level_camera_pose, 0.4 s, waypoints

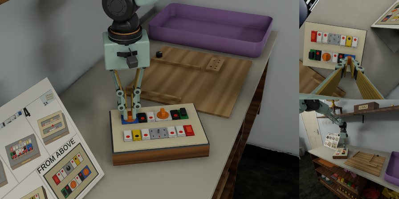R -69 676 946, 0 100 0, -99 0 -13, 11. Base. Camera 758, -1 56 83, 100 1 0
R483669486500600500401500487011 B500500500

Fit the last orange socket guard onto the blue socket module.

R483669486500600500401500487026
